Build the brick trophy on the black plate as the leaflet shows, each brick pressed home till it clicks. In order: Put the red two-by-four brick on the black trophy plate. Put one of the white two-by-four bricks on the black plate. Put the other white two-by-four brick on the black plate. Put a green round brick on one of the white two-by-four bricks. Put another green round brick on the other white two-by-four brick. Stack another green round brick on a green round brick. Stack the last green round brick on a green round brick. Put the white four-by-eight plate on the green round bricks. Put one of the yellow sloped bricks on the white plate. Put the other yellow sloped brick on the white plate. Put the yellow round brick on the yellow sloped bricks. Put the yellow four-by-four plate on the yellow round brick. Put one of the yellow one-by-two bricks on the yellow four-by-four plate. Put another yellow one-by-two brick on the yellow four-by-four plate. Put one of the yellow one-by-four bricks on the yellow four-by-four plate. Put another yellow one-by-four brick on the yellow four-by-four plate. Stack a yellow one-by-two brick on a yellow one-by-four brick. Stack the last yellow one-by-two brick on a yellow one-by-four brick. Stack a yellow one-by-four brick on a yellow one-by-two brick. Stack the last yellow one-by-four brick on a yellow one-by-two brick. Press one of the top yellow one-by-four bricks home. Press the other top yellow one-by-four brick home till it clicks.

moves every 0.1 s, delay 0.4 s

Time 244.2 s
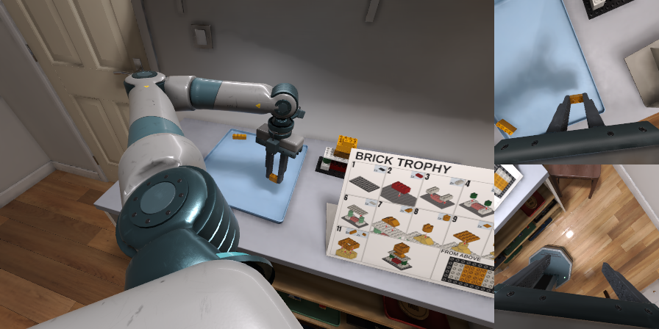C541 R613589199500600500537500407128e611535115 L524626378499600500580500439030e437558384 E568541

L554476530500495500500
L554475530501496499500
L553475529501496499500
L553475529501496499500
L553476529501495500500
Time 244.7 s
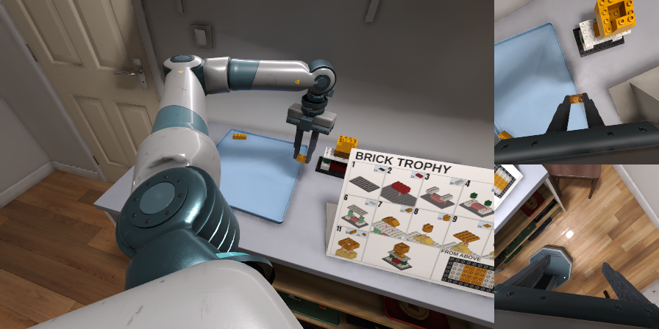C541 R613589199500600500537500407128e611535115 L549616392499600499584500446030e465549391 E568541

L554477530501495500500
L554480530502496500500e563484491
L550488528502496499500
L544498524502496499500
L532511518501495499500
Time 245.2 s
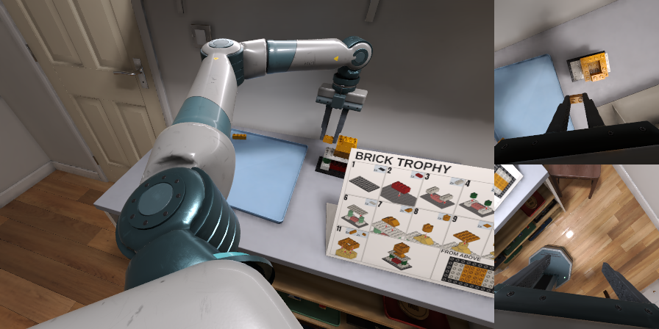C541 R613589199500600500537500407128e611535115 L570606404499600499587500451030e484543392 E568541

L520520512501495499500
L509521506
L502516502
L499508500
hold
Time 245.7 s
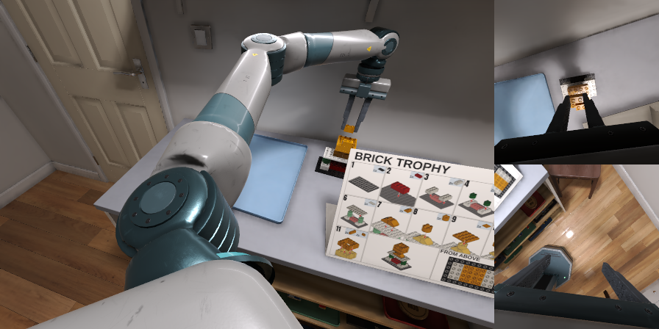C541 R613590199500600500537500407128e610535115 L590606414500600499590500457030e509540387 E568541

hold
hold
L499500499
L499501499
L499502499
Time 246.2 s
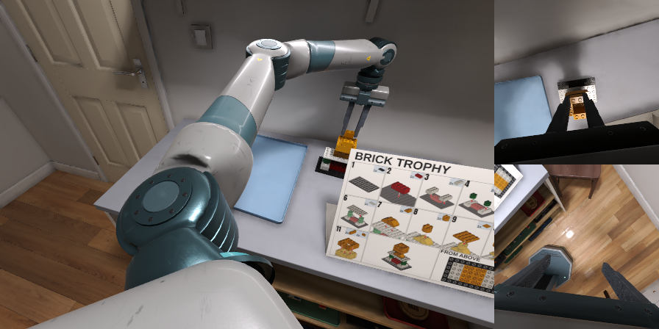C541 R613590199500600500537500407128e610535115 L591611415500600500591500458030e510542387 E568541

L499503499
L499504499
L499505499
hold
hold
hold
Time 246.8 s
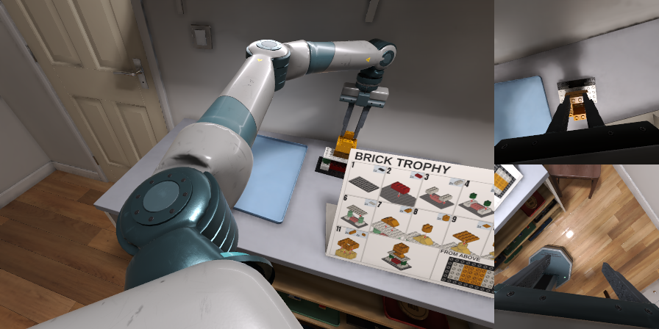C541 R613590199500600500537500407128e610535115 L591612415500600500591500458030e510543387 E568541

L499502499
L499500499
L499496499
L499493499
L499492499500499500500
hold
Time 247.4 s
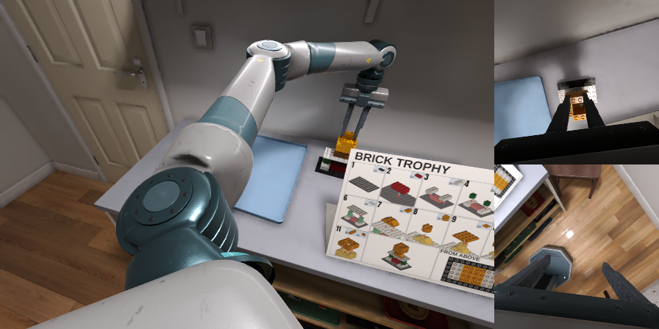C541 R613590199500600500537500407128e611535115 L591612415500600500591500458030e510543388 E568541

hold
L499501499
hold
hold
hold
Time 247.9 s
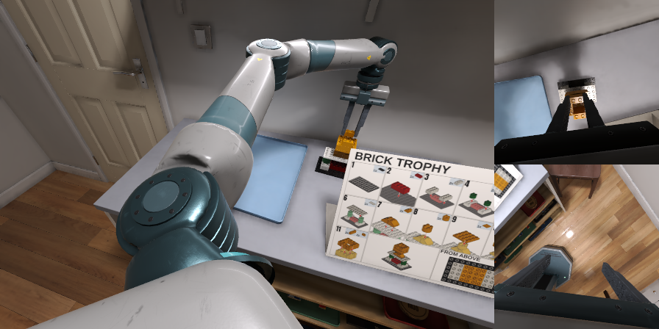C541 R613590199500600500537500407128e611535115 L591610415500600500591500459030e510542387 E568541

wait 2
L500500499500501500500
L500501499
L500502499
L499503499
L499504499
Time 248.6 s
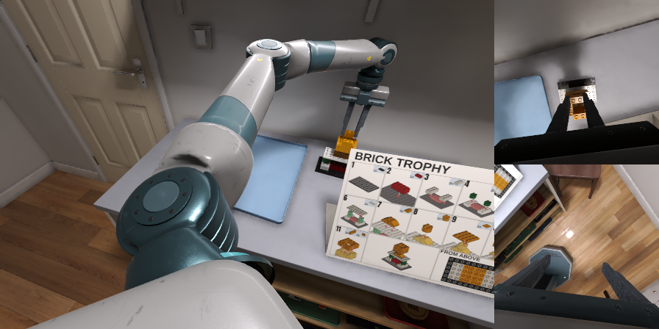C541 R613590199500600500537500407128e610535115 L591611415500600500591500459030e510543387 E568541

L499505499
hold
hold
hold
L499502499
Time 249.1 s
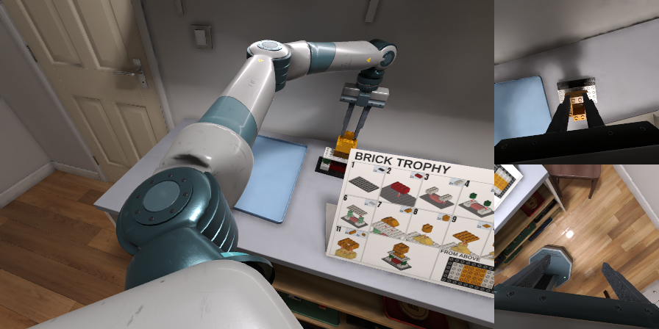C541 R613590199500600500537500407128e611535115 L591612415500600500591500458030e510543387 E568541

L499499499
L499496499
L499493499
L499492498
L499493498
L499497499
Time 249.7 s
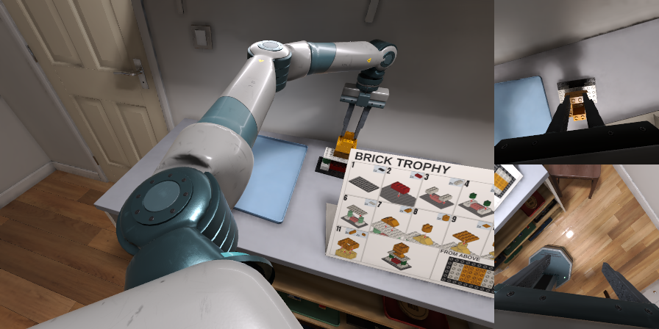C541 R613590199500600500537500407128e611535115 L591612415500600500591500458030e511543387 E568541

L499500499
L499502499
L499501499
hold
hold
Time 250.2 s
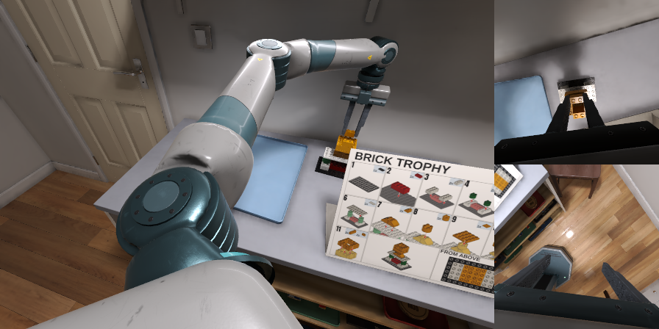C541 R613590199500600500537500407128e611535115 L591610415500600500591500458030e510542387 E568541

L499500499
L499501499
L499502499
L499503499
L499504499
L499505499
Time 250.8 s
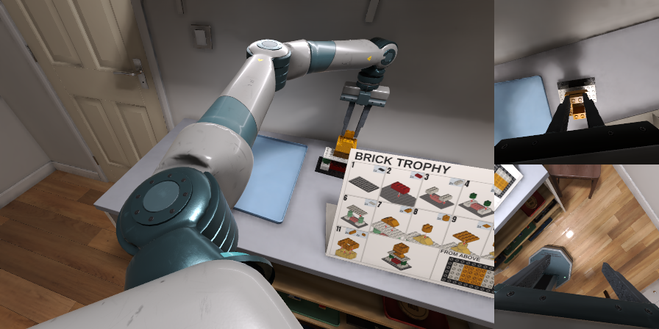C541 R613590199500600500537500407128e610535115 L591611415500600500591500458030e510543387 E568541

hold
hold
hold
hold
L499503499
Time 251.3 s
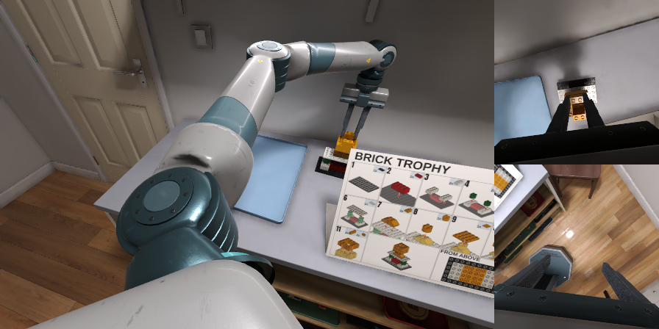C541 R613590199500600500537500407128e611535115 L591612415500600500591500458030e510543387 E568541

L499504499
hold
hold
hold
L499502499
L499500499500500500510
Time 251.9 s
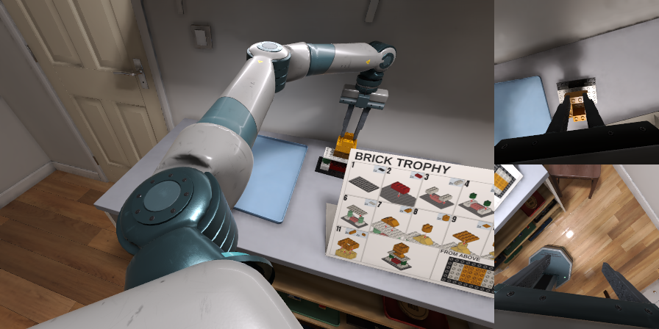C541 R613590199500600500537500407128e611535115 L591613415500600500591500458030e510544388 E568541

L499500499500500500509
hold
hold
L499496498
L499488498
L498479499
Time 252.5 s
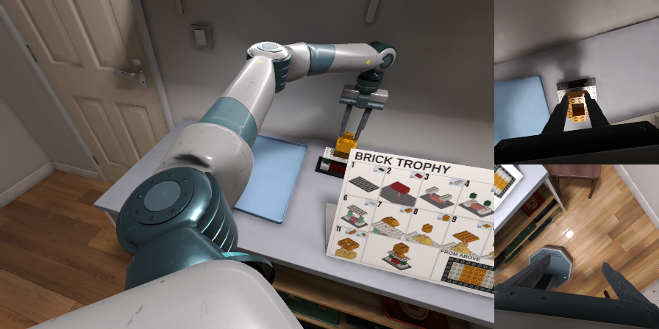C541 R613590199500600500537500407128e610535115 L591613415500600500591500458039e510544387 E568541

L491473503500498500500e497487499
L481473508500497500500
L464483516500495500500
L451495522500495500500
L442507527500495500500
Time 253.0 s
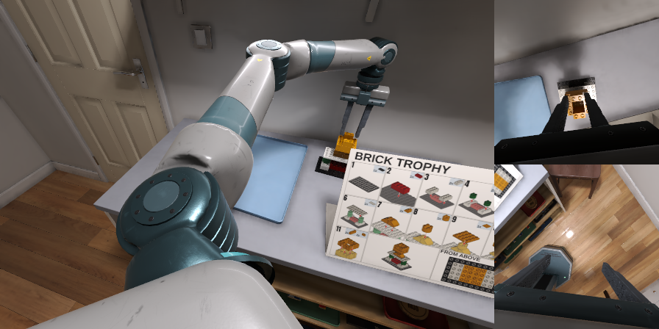C541 R613590199500600500537500407128e610535115 L591609415500600500591500458039e510543387 E568541

L439513529500495500539
L438516529500495500500
L438517528500495500500
L438518528500495500500
L438518528500495500500
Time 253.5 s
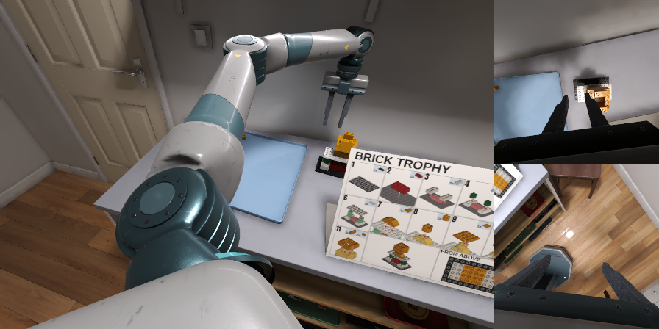C541 R613589199500600500537500407128e611535115 L572606425500600500594500465041e493542391 E568541

L438518529500494501500
L438517529500494501500
L439517528500495501500
L438517528501495500500
L438517528501495500500
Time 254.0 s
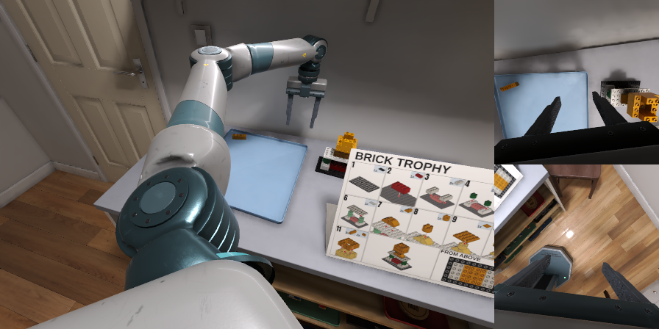C541 R613590199500600500537500407128e611535115 L545614438500600500596500473078e473548392 E568541

L438517528501495500500
L439518528500495500500
L439518528500495500500
L440520527500495500500
L444522526501495501500
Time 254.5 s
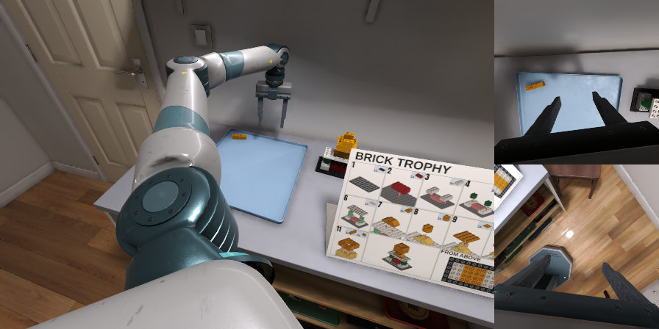C541 R613590199500600500537500407128e611535115 L522621449500600500598500479078e461552391 E568541

L455525520501494501500
L468525515501495501500
L481521508501496500500
L491515503501497500500
hold
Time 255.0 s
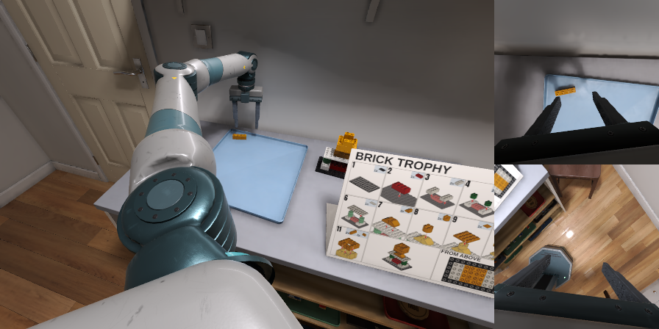C541 R613590199500600500537500407128e611535115 L497631462500600499599500487078e453555389 E568541

L499502499
hold
hold
hold
hold
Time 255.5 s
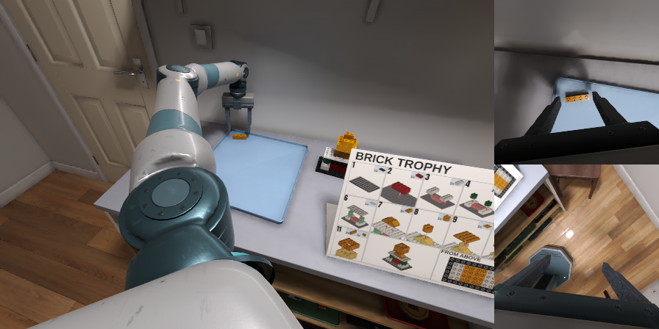C541 R613590199500600500537500407128e611535115 L491639465500600500600500492078e453557389 E568541

L500498498
hold
L500498498
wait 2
L500502498
L500507498
L500512498
L500514499
L500512499
L500509498
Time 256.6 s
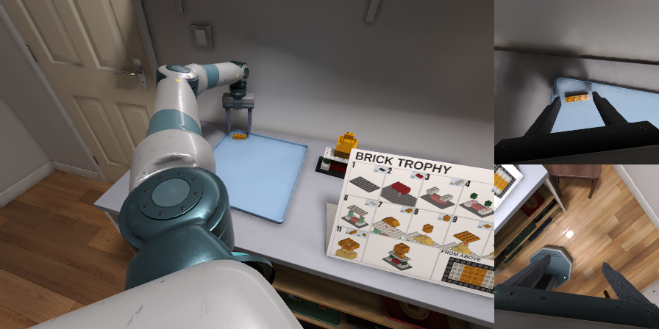C541 R613590199500600500537500407128e611535115 L491640465500600500600500492078e453557389 E568541

hold
L499501499
hold
L499499499500500500460
L499498499500500500460
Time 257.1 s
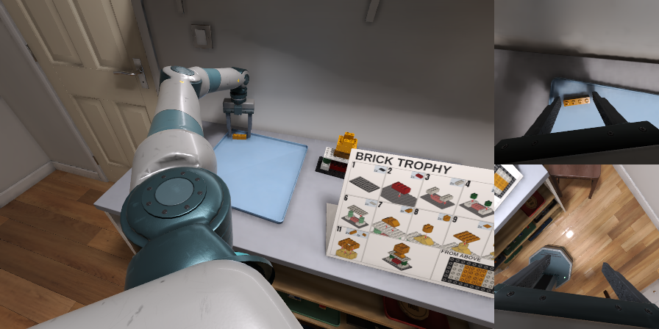C541 R613590199500600500537500407128e611535115 L491645464500600500600500492078e455558390 E568541

L499498499500500500460
hold
L500498498500500500460
L500498498500500500490
L500498498500500500490
L499498499500500500490
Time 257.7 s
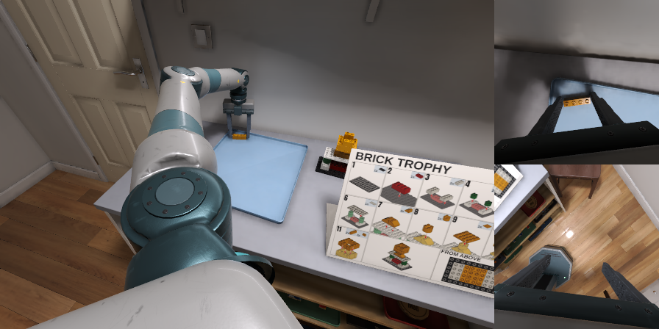C541 R613590199500600500537500407128e611535115 L491645465500600500600500492062e455558390 E568541

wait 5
L501489498500498500500
L504479496500494500500
L516468490500489500500
L530464482500485500500
L544464474500482500500
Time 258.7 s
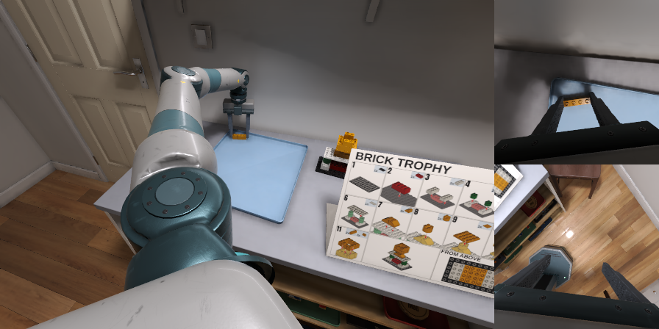C541 R613590199500600500537500407128e611535115 L491645464500600500600500492062e455558390 E568541

L551468470500481500500
L555471467500481500500
L557473467500481500500
L558474466500481500500
L558474466500480499500
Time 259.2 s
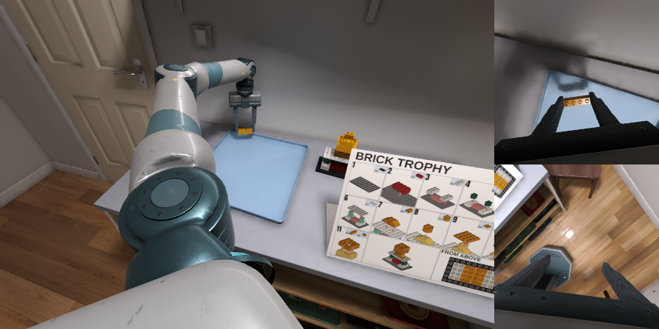C541 R613590199500600500537500407128e611535115 L502632458500600500599500511062e453555389 E568541

L558474466499480499500
L558474466499480499500e533489505
L558474466499481500500e536488504
L558474466500481500500e537486503
L557474466500481500500
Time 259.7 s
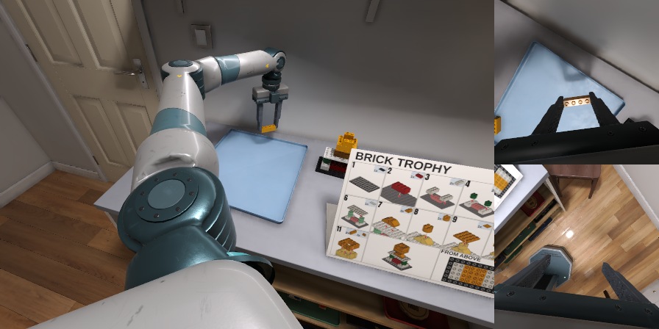C541 R613590199500600500537500407128e611535115 L524623446499600501593500536062e459554390 E568541

L557474467500480500500
L557475466500480500500
L557475466500481499500
L557477467500481499500
L554481468500481499500
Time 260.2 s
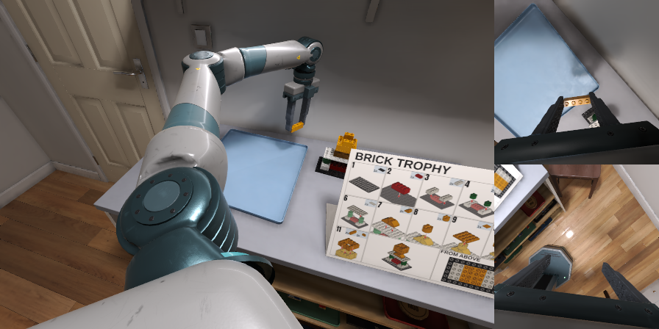C541 R613590199500600500537500407128e611535115 L549612432500600500579500561062e473549392 E568541

L546492473500481500500
L535503479500481500500e532495494
L520509487500485500500
L509510494500490499500
L502506498
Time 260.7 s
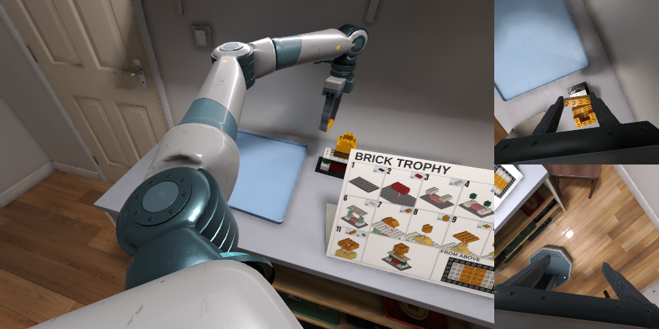C541 R613590199500600500537500407128e611535115 L575602417500600500556500583062e496544391 E568541

hold
hold
hold
L499503499
L498507499
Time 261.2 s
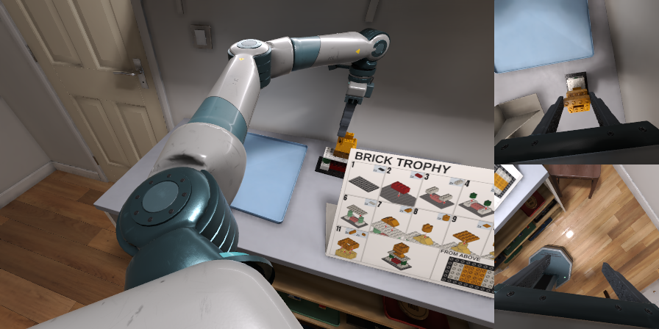C541 R613590199500600500537500407128e610535115 L582605412500600500541500591062e500543390 E568541

L498510499
L499510499500501500500
L500509499
L501507499
L500506499
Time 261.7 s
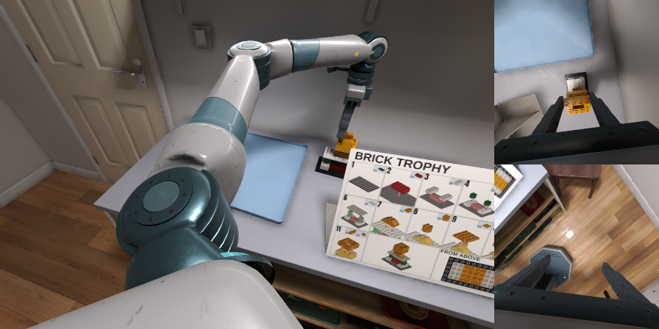C541 R613590199500600500537500407128e611535115 L582607412500600500541500591062e499544390 E568541

L500504499
L499504499
L499504499
L499504499
L500504499
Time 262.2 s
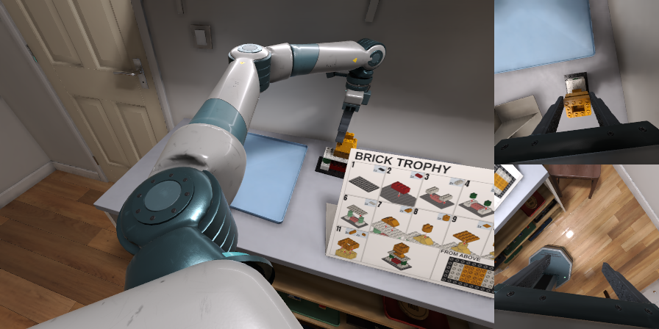C541 R613590199500600500537500407128e611535115 L582611412500600500542500591062e500545390 E568541

hold
hold
L499505499
L499506499
L499507499
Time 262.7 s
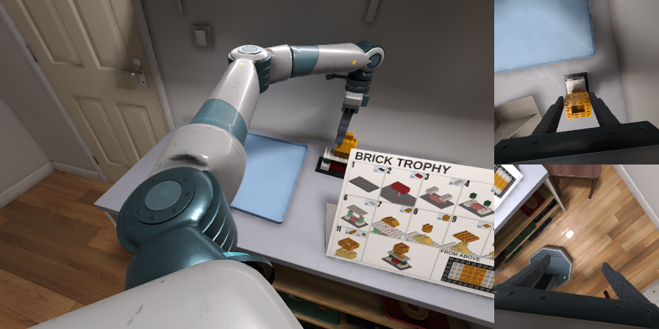C541 R613590199500600500537500407128e611535115 L583612413500600500541500591062e500546391 E568541

hold
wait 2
L500502499
L500500499
hold
L499500499500500500510
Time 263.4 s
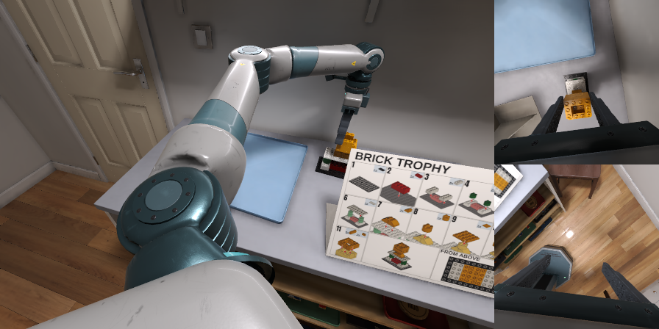C541 R613590199500600500537500407128e611535115 L583613413500600500541500591062e500546391 E568541

L499500499500500500509
hold
hold
L499496499
L499488499
L497479499500501500500
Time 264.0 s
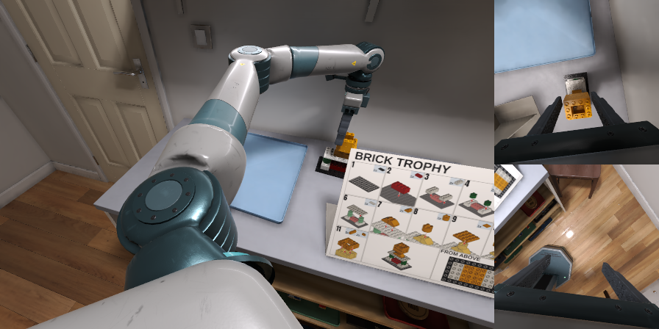C541 R613590199500600500537500407128e611535115 L582613412500600500541500591072e500546390 E568541

L488477497500505500500
L474480496500510500500
L457490494500513500500
L442499493500514500500
L434508491500515500500
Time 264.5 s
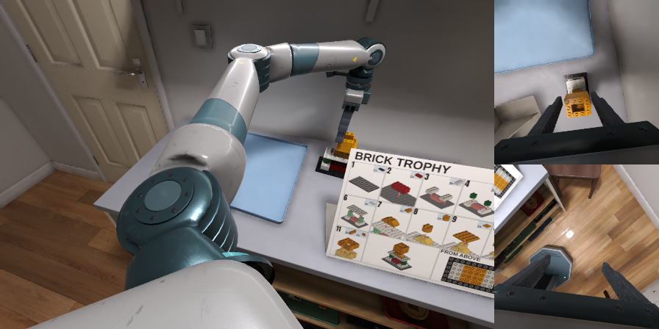C541 R613590199500600500537500407128e610535115 L581608412500600500543500590071e499545390 E568541

L430512490500515500460
L430514490500515500460
L430515490499515501469
L430515490499515501500
L430514489499515501500
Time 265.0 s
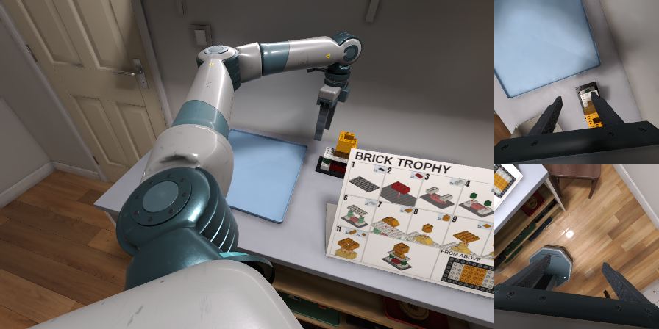C541 R613589199500600500537500407128e611535115 L559608410501600501561499579057e475548392 E568541

L429514489500515501500
Re501501501 L430514490500515500500e437516477
L430514490500515500500e439519473
L431514490499515500500
L430515490499515501500
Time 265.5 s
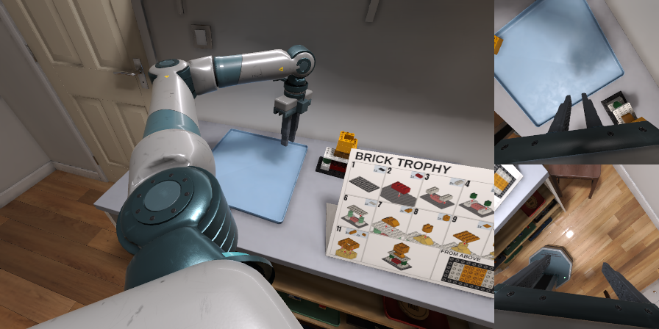C541 R613590199500600500537500407128e611535115 L529615406500600501577499564026e446554387 E568541

L430515490499514501500
L430514490500514501500e447515460
L430514490500515501500e449514457
L430514490500515501500e451513454
L430515490500515500500e454511451
